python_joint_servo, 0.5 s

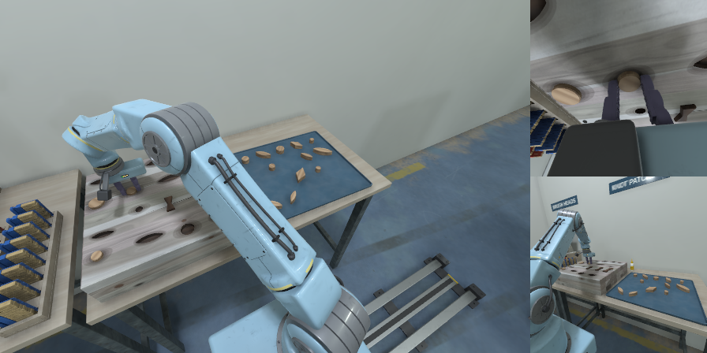R joints -22 46 15 69 -34 77 16, 607 308 114, 1 0 -100, 0 -100 0, 28. Torso joints 399. Base. Camera 12 148 629, 63 -32 -71, -45 -89 0
arm.servo_j([-0.378, 0.807, 0.263, 1.211, -0.596, 1.347, 0.272])
arm.gripper.move(0.028)
torso.move(0.399)
base.move(0.000, 0.000, 0.000)

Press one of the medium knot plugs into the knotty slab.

arm.servo_j([-0.379, 0.805, 0.261, 1.213, -0.596, 1.345, 0.274])
arm.gripper.move(0.041)
